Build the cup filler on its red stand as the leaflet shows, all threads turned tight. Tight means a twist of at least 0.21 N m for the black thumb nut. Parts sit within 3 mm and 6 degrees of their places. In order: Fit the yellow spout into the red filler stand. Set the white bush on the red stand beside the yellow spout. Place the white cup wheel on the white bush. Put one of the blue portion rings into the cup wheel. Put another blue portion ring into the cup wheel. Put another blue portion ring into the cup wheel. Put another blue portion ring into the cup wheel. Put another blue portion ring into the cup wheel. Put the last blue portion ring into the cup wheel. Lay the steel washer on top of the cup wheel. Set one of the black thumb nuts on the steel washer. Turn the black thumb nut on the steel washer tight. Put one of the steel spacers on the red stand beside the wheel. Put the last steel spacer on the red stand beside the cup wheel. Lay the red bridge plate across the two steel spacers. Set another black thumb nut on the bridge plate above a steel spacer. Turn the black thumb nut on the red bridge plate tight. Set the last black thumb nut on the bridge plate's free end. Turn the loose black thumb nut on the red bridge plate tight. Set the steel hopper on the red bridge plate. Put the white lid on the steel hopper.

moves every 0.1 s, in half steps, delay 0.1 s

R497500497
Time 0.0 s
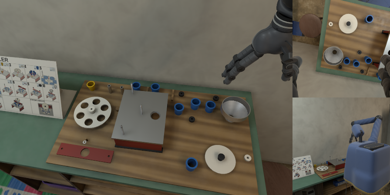C552 R582624363500600501400500505152t500408677i515590678m485590678e594524252

R497496497
R497488497e503490501
R497478499e503478501
R497468499e503468501
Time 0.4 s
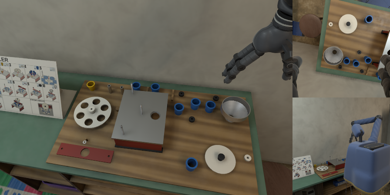C552 R582622363500600501400500505152t500408677i515590678m485590678e594523252

R497460497e500462500
R497448497e497456499
R497446497e497456499
R497458497e501460502
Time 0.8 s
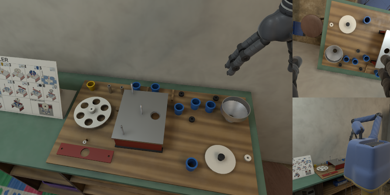C552 R582613363500600501400500505152t500408677i515590678m485590678e594515251

R497460499e501460502
R497460499e503460501
R497460497e503460501
R497460497e503462501
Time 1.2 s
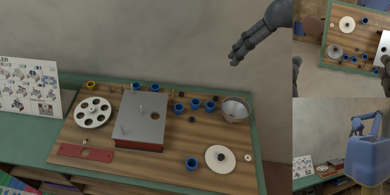C552 R582603363500600501400500505152t500408677i515590678m485590678e593505252

R497460499e503462501
R497460499e503462501
R497458497e502460499
R497458497e502460499
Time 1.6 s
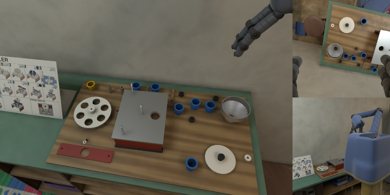C552 R582594363500600501400500505152t500408677i515590678m485590678e594497252

R497458497e503460501
R497458497e503460501
R497458497e501460502
R497460497e501460502
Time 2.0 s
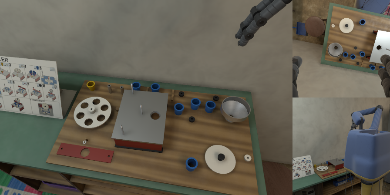C552 R582585363500600501400500505152t500408677i515590678m485590678e594487251

R497462497e503462501
R497462497e503462501
R497464499e505464503
R497474499e508470504
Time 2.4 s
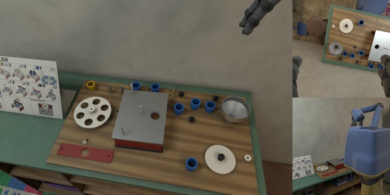C552 R582576363500600501400500505152t500408677i515590678m485590678e594478251

R497486497e507482502
hold
hold
hold
